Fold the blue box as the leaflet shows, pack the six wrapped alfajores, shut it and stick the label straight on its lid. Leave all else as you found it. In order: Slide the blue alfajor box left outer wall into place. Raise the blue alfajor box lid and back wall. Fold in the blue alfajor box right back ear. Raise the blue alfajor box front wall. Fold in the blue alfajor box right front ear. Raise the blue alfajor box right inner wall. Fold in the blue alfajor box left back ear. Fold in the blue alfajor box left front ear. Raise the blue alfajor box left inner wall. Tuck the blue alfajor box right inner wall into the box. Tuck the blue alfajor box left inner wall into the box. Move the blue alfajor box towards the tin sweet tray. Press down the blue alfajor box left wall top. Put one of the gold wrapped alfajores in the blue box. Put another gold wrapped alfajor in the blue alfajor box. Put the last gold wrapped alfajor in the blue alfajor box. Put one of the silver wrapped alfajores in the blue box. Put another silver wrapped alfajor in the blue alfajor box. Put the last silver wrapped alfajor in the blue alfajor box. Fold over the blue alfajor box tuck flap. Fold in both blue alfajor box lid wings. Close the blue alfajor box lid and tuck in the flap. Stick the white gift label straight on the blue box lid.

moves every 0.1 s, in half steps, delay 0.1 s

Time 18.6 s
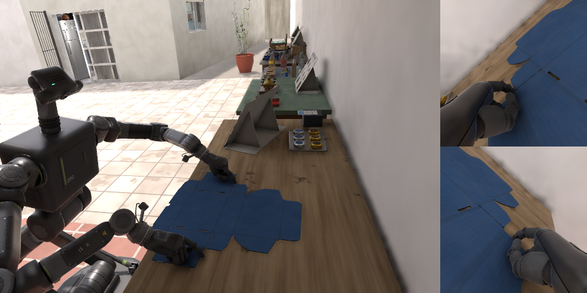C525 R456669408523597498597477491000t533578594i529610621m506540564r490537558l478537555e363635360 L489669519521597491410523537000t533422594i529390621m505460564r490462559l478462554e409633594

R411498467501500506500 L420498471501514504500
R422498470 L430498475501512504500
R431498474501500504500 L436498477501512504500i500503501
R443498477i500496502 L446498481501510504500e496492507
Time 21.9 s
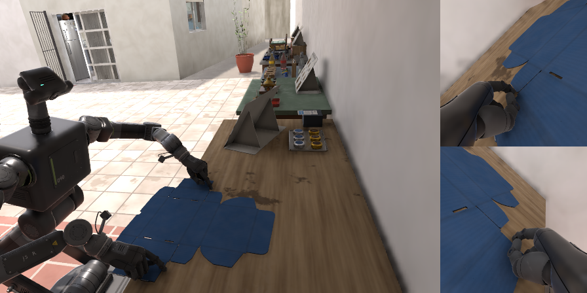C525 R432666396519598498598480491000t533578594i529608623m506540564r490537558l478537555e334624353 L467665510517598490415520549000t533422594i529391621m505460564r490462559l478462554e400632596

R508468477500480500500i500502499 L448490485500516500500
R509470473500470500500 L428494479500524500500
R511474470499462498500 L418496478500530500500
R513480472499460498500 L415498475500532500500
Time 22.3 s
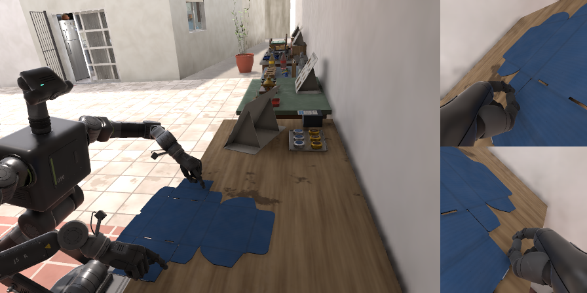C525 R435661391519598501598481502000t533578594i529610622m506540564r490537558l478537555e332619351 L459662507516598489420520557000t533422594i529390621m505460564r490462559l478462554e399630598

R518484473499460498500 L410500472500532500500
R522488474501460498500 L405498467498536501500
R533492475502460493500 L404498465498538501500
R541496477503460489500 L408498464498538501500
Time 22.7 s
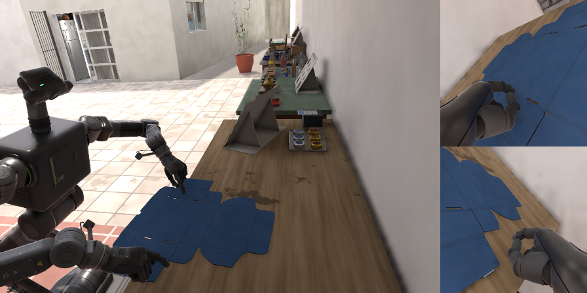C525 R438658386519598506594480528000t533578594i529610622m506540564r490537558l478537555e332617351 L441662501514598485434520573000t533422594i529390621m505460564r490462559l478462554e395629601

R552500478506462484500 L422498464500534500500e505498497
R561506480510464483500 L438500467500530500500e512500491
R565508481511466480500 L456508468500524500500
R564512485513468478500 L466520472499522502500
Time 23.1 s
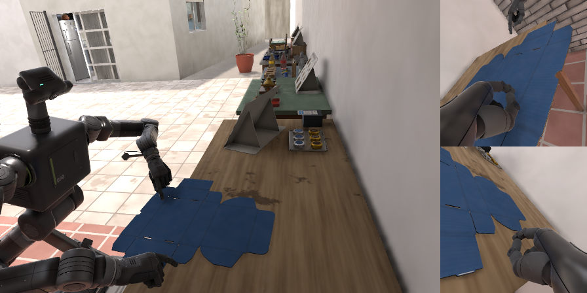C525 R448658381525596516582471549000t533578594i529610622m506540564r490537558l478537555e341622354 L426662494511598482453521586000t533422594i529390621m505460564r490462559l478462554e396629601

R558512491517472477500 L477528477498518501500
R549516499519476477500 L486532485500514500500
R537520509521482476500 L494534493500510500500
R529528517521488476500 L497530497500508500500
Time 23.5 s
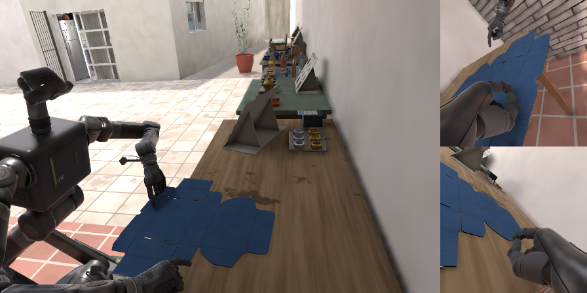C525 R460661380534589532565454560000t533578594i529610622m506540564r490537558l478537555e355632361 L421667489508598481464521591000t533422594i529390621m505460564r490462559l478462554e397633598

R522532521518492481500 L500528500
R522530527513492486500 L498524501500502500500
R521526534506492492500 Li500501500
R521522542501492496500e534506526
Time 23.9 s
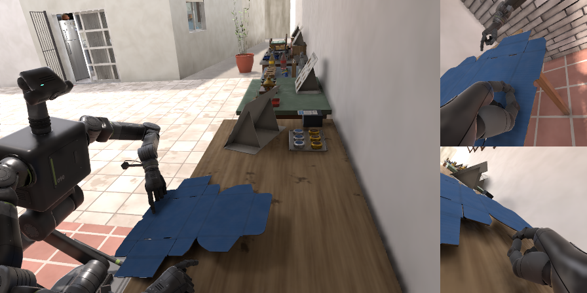C525 R466666384542579545554438557000t533578594i529610622m506540564r490537558l478537555e362639369 L421673488507598480468521592000t533422594i529390621m505460564r490462559l478462554e396635598

R522516546e528502522 Li499501500
R525508549500498500500e526502520 Li499501501
R530504550
R534502551 L500500500i499502501
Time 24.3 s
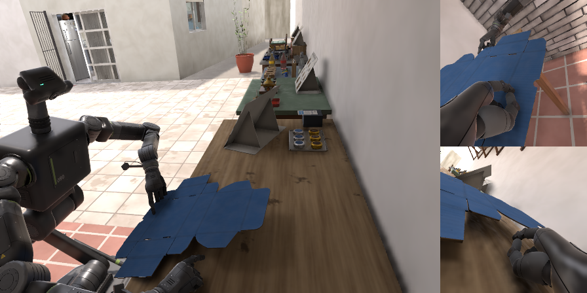C525 R471670392541578547551437559000t533578594i529610622m506540564r490537558l478537555e368640373 L421673489507598480468521592000t533422594i529389621m505460564r490462559l478462554e396635598

R538500552 L500500500
R538500550
R526498535
R510498514
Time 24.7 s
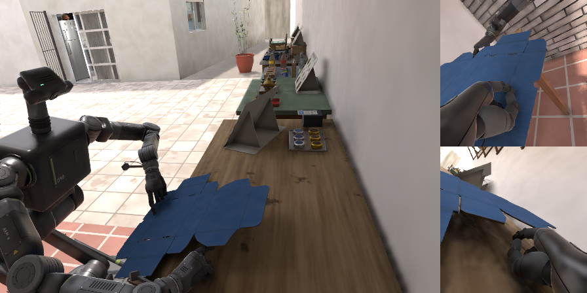C525 R478671402541578548551437559000t533578594i529610622m506540564r490537558l478537555e374641379 L421673489507598480468521592000t533422594i529390621m505460564r490462559l478462554e396635598

hold
R498496501 L498498501
Li499502501
hold
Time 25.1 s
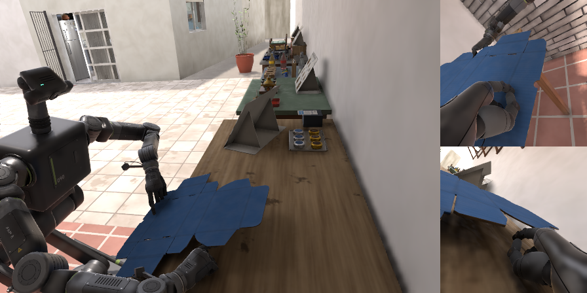C525 R480671404541578548551437559000t533578594i529610622m506540564r490537558l478537555e375641380 L421673489507598480468521592000t533422594i529390621m505460564r490462559l478462554e396635598

hold
L498498501
hold
Li500502500
L499498502
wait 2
L498478499
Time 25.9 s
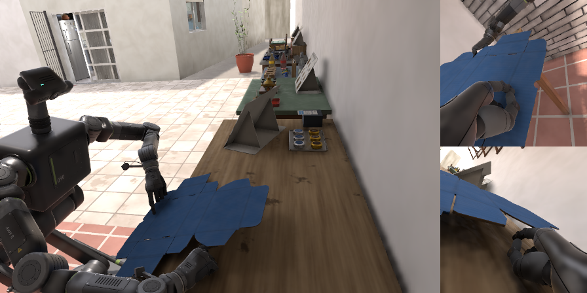C525 R480671404541578548551437559000t533578594i529610622m506540564r490537558l478537555e375641380 L421673489507598480468521592000t533422594i529391621m505460564r490462559l478462554e396635598

L499458498
L501448498i500499500
L503458497500498500500
Ri500500499 L506468490501488502500
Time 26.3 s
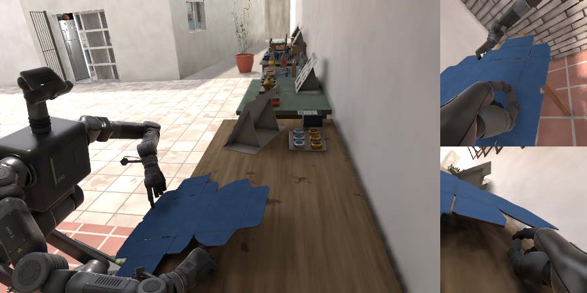C525 R480671404541578548551437559000t533578594i529610622m506540564r490537558l478537555e375641380 L421666489507598481468521592000t533422594i529391621m505460564r490462559l478462554e398633597

L508478483502476501500i500499500
L508484477502468501500
L510486475502464501500
Ri500499501 L509488473502460501500
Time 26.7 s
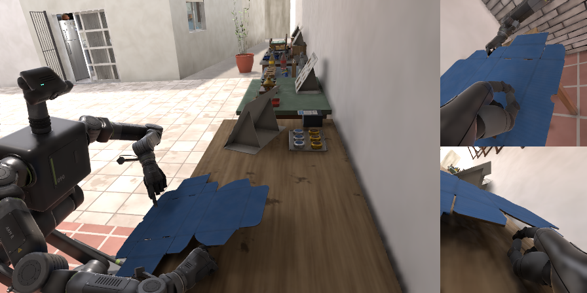C525 R480671404541578548551437559000t533578594i529609621m506540564r490537558l478537555e375641380 L423663485509598483453519586000t533422594i529390621m505460564r490462559l478462554e401634593

L509488473504460501500
L509490471504460501500
Ri501501500 L511490470502460501500
L513492470502460501500e533518421
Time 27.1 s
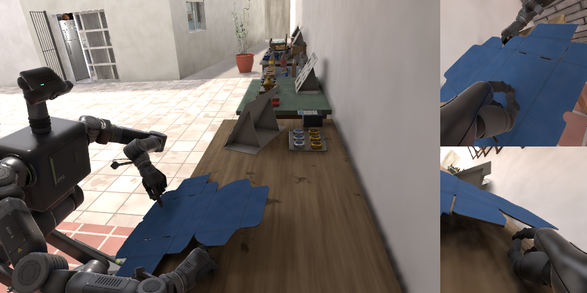C525 R480671404541578548551437559000t533578594i528608622m506540564r490537558l478537555e375641380 L426661480511599488432517571000t533422594i529390621m505460564r490462559l478462554e407640581

Ri501502499 L513494470502462499500e531514422
L511500470502462499500
L509510473500466500500
Ri499500500 L507526480500474500500
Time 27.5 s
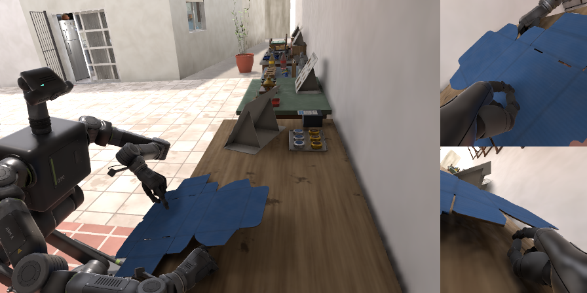C525 R480671404541578548551437559000t533578594i530610621m506540564r490537558l478537555e375641380 L428661474513599492415516551000t533422594i529390621m505460564r490462559l478462554e413644566

L505540486500482500500
L500544494
L498538499
L495538503
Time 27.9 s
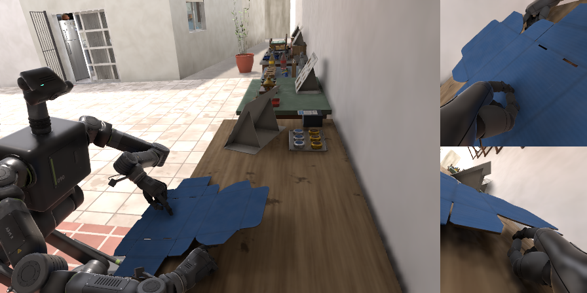C525 R479671404541578547551437559000t533578594i529610621m506540564r490537558l478537555e375641380 L429667471515599492410517541000t533422594i528389621m505460564r490462559l478462554e412649559

L495542505i501503501
L497536503505500505500
L499530502i502506503
Li502508503
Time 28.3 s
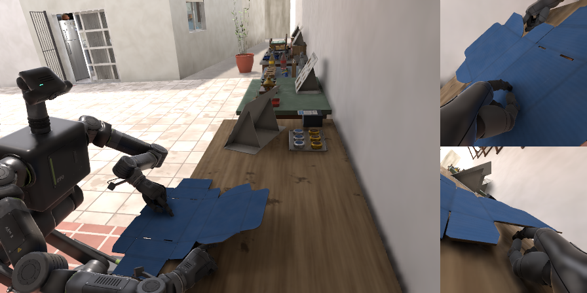C525 R479671404541578548551437559000t533578594i528609622m506540564r490537558l478537555e375641381 L429669472519598490411521540000t533422594i528382617m505460564r490462559l478462554e410651561

Li502509504
L501522502i502511505
R507492502501506498500 Li501513506
R521486509506520492500i501501500 Li501514506
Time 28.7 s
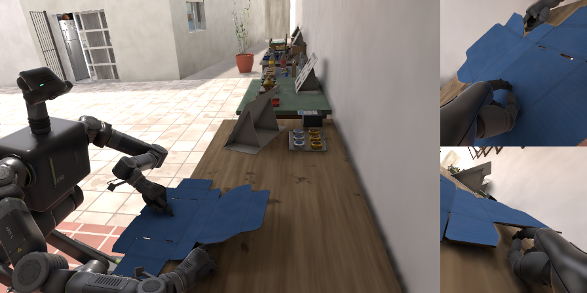C525 R479671404541578547551437559000t533578594i528609622m506540564r490537558l478537555e375641380 L429670471519598490411522540000t533422594i529381617m505460564r490462559l478462554e410652561

R529478515510526491500 Li501516506
R525470518510524491500i501502499 Li501517507
R515460519 Li501519507
R503454520504500501500e498482486 Li501520508
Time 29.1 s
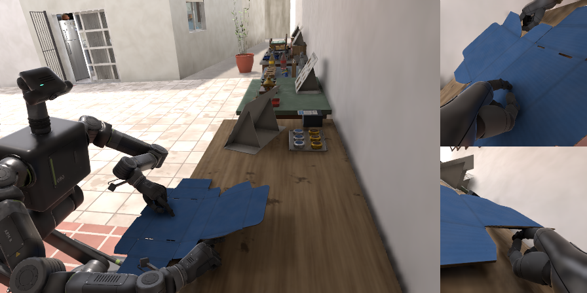C525 R485666407552573545555431547000t533578594i529609622m506540564r490537558l478537555e372645380 L429670471519598490411522540000t533422594i529381617m505460564r490462559l478462554e410651561

R493446520502488506500 Li501521508
R485440521501480510500 Li501522508
R476438519499478513500i500502499 Li501523508
R467436515495476514500 Li500524508
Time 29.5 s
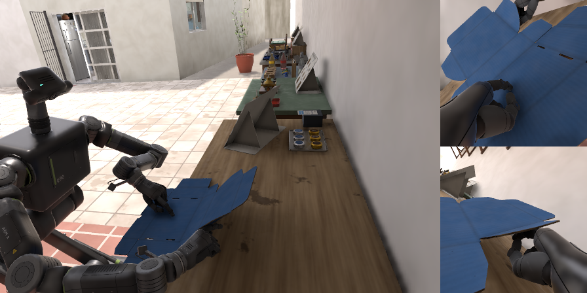C525 R483657411545574550554433550000t533578594i529610621m506540564r490537558l478537555e373640378 L429669471520597489411522540000t533422594i529382617m505460564r490462559l478462554e410651561

R460436513491474515500 Li500525508
R454442512488472516500 Li500526508
R449452511483472515500 Li500527508
R450460513479470516500 Li499528508
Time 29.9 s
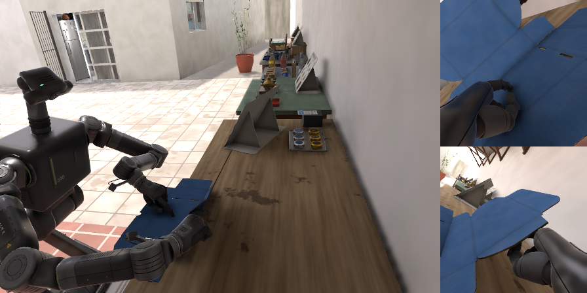C525 R474646413529580552551441563000t533578594i528611621m506540564r490537558l478537555e375632374 L430670471519598490411522539000t533422594i530383618m505460564r490462559l478462554e410651561

R450466513479468514500 Li499529508
R452474513479468514500e514456496 Li499530508
R452488515481468513500i501500500e515464500 Li498531508
R452504515483466513500t500500501 Li498532508
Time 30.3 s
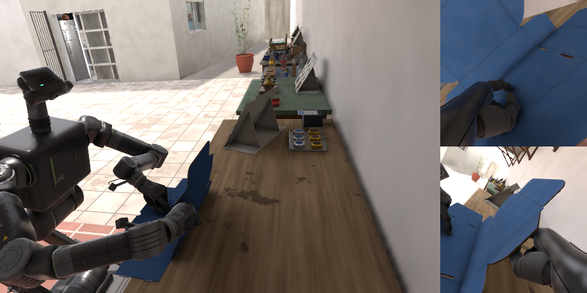C525 R464641415511589544541455580000t533578594i529611621m506540564r490537558l478537555e377624372 L430669471519598490411522539000t533422594i530385619m505460564r490462559l478462554e410651561

R455520516485468512500i500499501 Li498532508
R458532515486476510500t500499501 Li498533507
R464542513487484507500t500499501i500498501 Li497533507
R468550512488490503500i501498500 Li497533507
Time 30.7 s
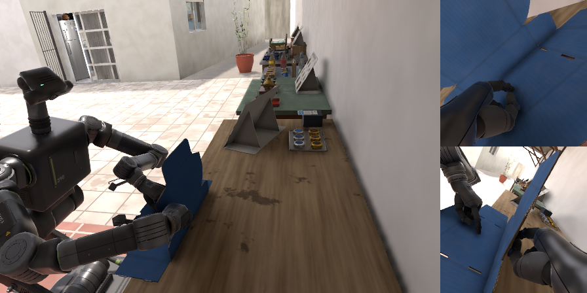C525 R455645417497593536528466590000t532578594i528612621m506540564r490537558l478537555e379621373 L430669471520597489411522539000t533422594i530386620m505460564r490462559l478462554e410651561

R474550511488494503500 Li497534507
R478542510490498501500i502497501
R479530507489502499500
R479520506490506492500i502496502
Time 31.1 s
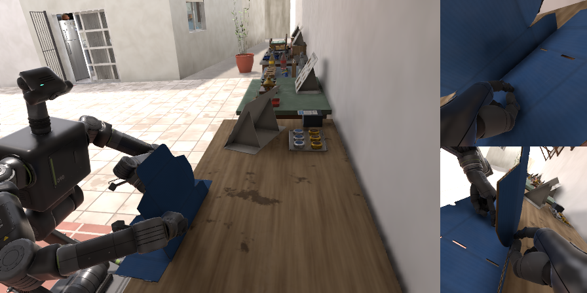C525 R451654419494595530525472593000t532578595i528612620m506540564r490537558l478537555e376624372 L430669471520597489411522539000t533422594i530387620m505460564r490462559l478462554e410651561

R479518506491508490500
R479520506493510487500i500495502e459504471 Li497534506
R479520507493510487500
R479516506495508489500i499495502 Li497535506
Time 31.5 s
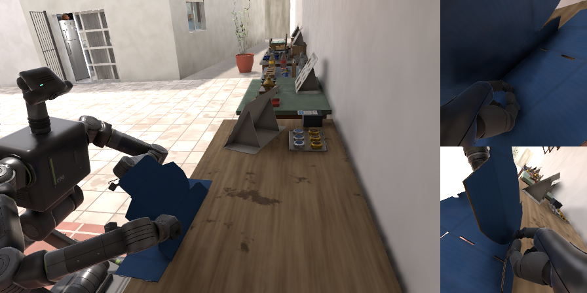C525 R447658419502597525529475592000t532578595i530611621m506540564r490537558l478537555e369626367 L430669471520597489411522539000t533422594i529387620m505460564r490462559l478462554e410651561

R481512507496506493500i499495502
R489510505i500494502
R497506503498500499500
R506500500i503493502
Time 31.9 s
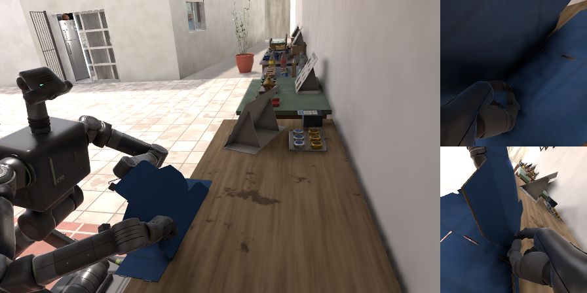C525 R445659420508597524532474591000t532578595i527612621m506540564r490537558l478537555e363627364 L430669471520597489411522539000t533422594i529388620m505460564r490462559l478462554e410651561

R517492495
R534482489i502492502 Li497535506
R543478483i501494502
R547478482i501496501
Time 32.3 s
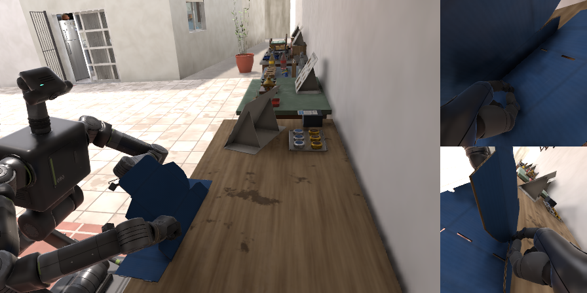C525 R449657418508597524531475592000t532578595i529607622m506540564r490537558l478537555e366626365 L430669471520597489411522539000t533422594i529388620m505460564r490462559l478462554e410651561

R544486478497500505500
R541496475497502511500
R534506472496504518500i500501500
R527512468495508522500i499504499
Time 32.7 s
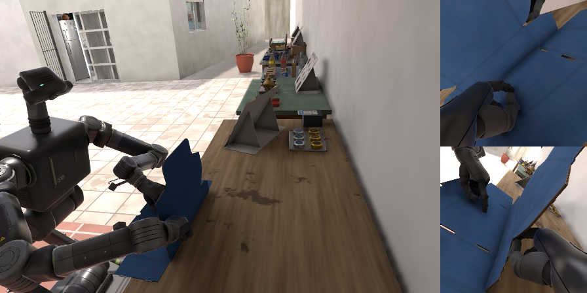C525 R457655413503597523533477592000t532578595i530604623m506540564r490537558l478537555e374624370 L430669471520597489411522539000t533422594i529388620m505460564r490462559l478462554e410651561

R514516465498512525500t501500500i499505499
R500518461500520525500i499504499
R489518459502526524500
R482514455502528524500
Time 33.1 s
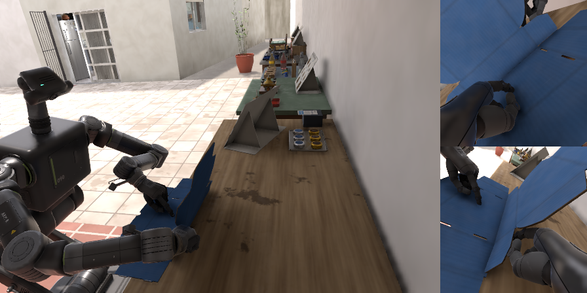C525 R459659406489597523545484588000t533578594i529609622m506540564r490537558l478537555e380621375 L430669471520597489411522539000t533422594i529388620m505460564r490462559l478462554e410651561

R480510456504528524500
R479506458505526526500t499500500e481492484
R481502466503522520500
R489498482501512510500
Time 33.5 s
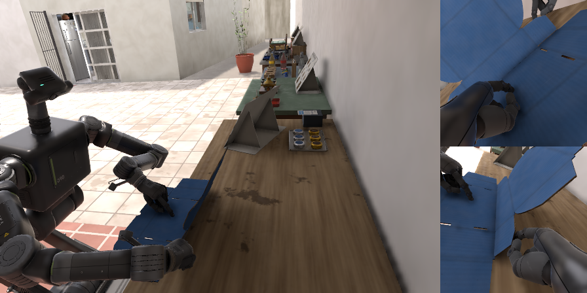C525 R455661398478593529563491577000t533578594i529610622m506540564r490537558l478537555e377621372 L430669471520597489411522539000t533422594i529388620m505460564r490462559l478462554e410651561

hold
hold
hold
hold
R501498504
